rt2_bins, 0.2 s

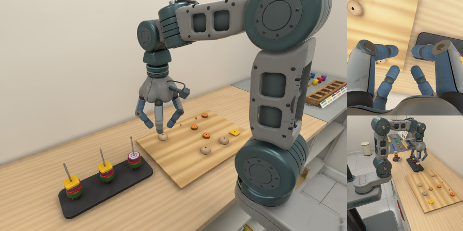R 547 57 175, 1 0 -100, 58 81 0, 40, tips 0 -30 157, 29 0 157, 0 29 157, -29 0 157. Base. Camera 115 343 516, 67 -53 -52, -62 -78 -1

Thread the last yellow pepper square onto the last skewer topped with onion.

0 122 91 120 129 128 103 187 128 128 128 128 128 128 128 128 128 128 128 128 128 128 128
